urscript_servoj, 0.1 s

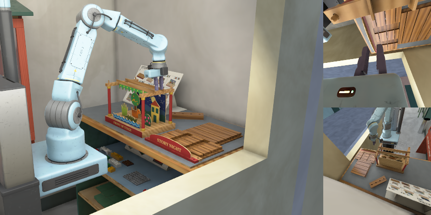R joints -33 26 -46 100 -5 71 54, 536 -23 262, 1 -10 -100, 100 -1 1, 18. Torso joints 586. Camera -467 -1150 603, 64 71 -28, 75 -67 1
servoj([-0.5790, 0.4526, -0.8058, 1.7536, -0.0820, 1.2398, 0.9389])
rq_move(191)
set_torso([0.586])

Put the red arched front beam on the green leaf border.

servoj([-0.4735, 0.4319, -0.7975, 1.8076, -0.0503, 1.1977, 0.8401])
